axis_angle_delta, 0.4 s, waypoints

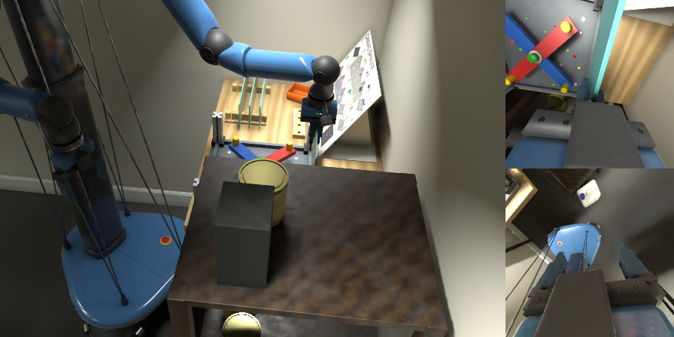R 234 -216 188, 14 0 -99, 0 -100 0, 94. L 627 276 198, -1 1 -100, 89 46 0, 8. Base. Camera 1025 -688 1043, -39 62 -69, 84 55 2

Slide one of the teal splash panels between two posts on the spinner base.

right position: -0.1 0.0 0.0
left position: 0.5 -0.2 -0.4; rotation: -0.12 -0.99 -0.04 0.4; gripper: 0.0
